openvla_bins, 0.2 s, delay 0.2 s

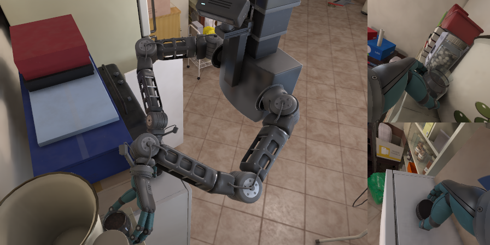R -122 201 1199, 1 68 73, -24 71 -66, 67, tips 15 6 124, 21 88 126, 4 88 125, -12 88 122. L -162 270 690, -62 77 -14, -73 -50 47, 79, tips 15 0 125, 21 -94 125, 4 -94 125, -12 -94 122. Base. Camera 2156, 0 -69 -73

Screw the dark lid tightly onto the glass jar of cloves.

128 128 128 128 128 128 172 128 130 128 128 126 128 128 126 128 128 126 128 128 128 128 128 128 128 204 128 126 128 128 131 128 128 130 128 128 131 128 128 128 128
